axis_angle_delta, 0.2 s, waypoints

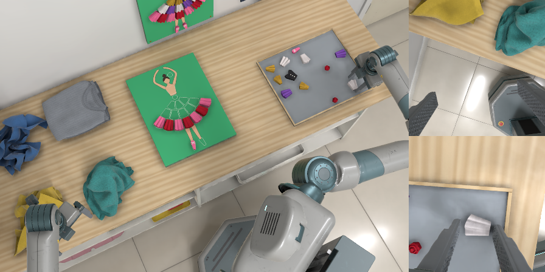R 130 -778 834, 11 -7 -99, -84 53 -13, 52. L 561 322 1104, 0 0 -100, 0 -100 0, 128. Base. Camera 118 228 2479, 21 -27 -94, -81 -59 -1

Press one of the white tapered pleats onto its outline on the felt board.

right position: 0.0 0.1 -0.7; rotation: 0.00 -0.71 -0.71 0.6
left position: 0.0 0.0 0.0; rotation: -0.64 -0.76 0.03 0.1
base: 0.0 0.0 0.0
